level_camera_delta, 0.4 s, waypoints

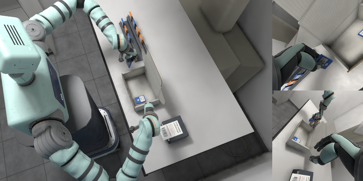R 58 965 273, 14 99 5, 1 -5 100, 26, tips 13 20 104, 18 59 106, 4 59 105. L -45 1071 620, -24 97 -8, -91 -25 -34, 4, tips 14 -30 104, 19 -47 105, 3 -46 106. Base. Camera 1217, -1 93 37, 100 1 0

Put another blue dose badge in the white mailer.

R501500499500500500501t500500500i500500500m500500500 L543510358487500533496t501484494i498510496m501506497 B500500500
